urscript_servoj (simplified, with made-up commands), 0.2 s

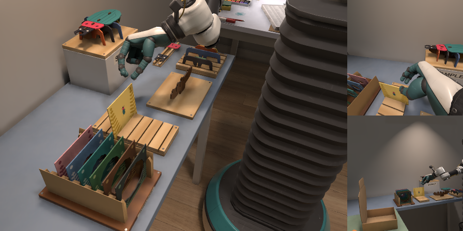R joints -31 39 117 -24 -63 136, 353 -459 139, 67 -1 -75, 7 -99 8, 11, tips 15 34 124, 24 60 125, 6 60 125, -10 41 66, -21 40 59. Torso joints 444. Base. Camera 866 -88 540, -68 -32 -65, -46 89 4
servoj([-0.5485, 0.6887, 2.0392, -0.4259, -1.0956, 2.3684])
rq_move(225)
set_thumb([0.015, 0.034, 0.124])
set_index([0.024, 0.060, 0.125])
set_middle([0.006, 0.060, 0.125])
set_ring([-0.010, 0.041, 0.066])
set_little([-0.021, 0.040, 0.059])
set_torso([0.444])
set_base([0.000, 0.000, 0.0000])

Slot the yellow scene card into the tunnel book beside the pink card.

servoj([-0.5845, 0.7121, 2.0371, -0.4491, -1.0715, 2.4350])
set_thumb([0.015, 0.033, 0.124])
set_middle([0.007, 0.061, 0.125])
set_ring([-0.010, 0.040, 0.066])
set_little([-0.022, 0.040, 0.059])
set_base([0.000, 0.000, -0.0001])
